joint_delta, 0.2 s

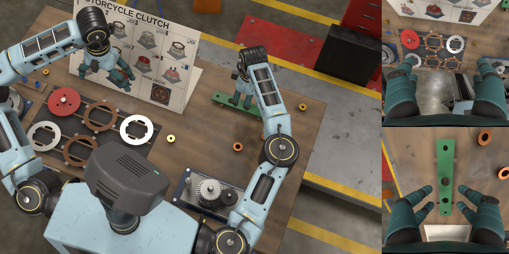R joints 88 19 -89 50 -92 88 36, 617 -167 73, 0 0 -100, -100 9 0, 46, tips 19 -31 131, 19 31 131, -19 31 131, -19 -31 131. L joints 127 47 -97 99 -62 106 -36, 432 200 308, 0 0 -100, 0 -100 0, 112, tips 19 66 131, 19 -66 131, -19 -66 131, -19 66 131. Torso joints 684. Base. Camera -200 -215 1466, 43 12 -90, 29 -96 1

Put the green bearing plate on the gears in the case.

R496499499500499496500501t500500500i500500500m500500500r500500500 L500500500501500500501500 B500500500
